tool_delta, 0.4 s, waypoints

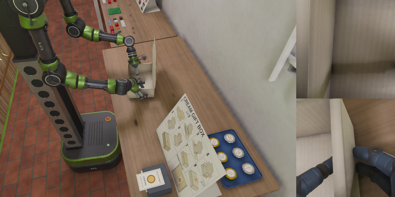R -63 1019 965, 54 82 18, 3 20 -98, 15, tips 0 -14 143, 12 16 143, -12 18 144. L -103 1033 1178, 23 97 5, 2 5 -100, 126, tips 0 76 145, 12 -74 147, -12 -74 147. Base. Camera 1052, -3 74 67, 100 4 0

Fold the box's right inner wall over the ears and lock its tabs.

R495504508474500483486t500520491i500491497m500490497 L497499503503500499492t500494502i500501500m500501499 B500500500
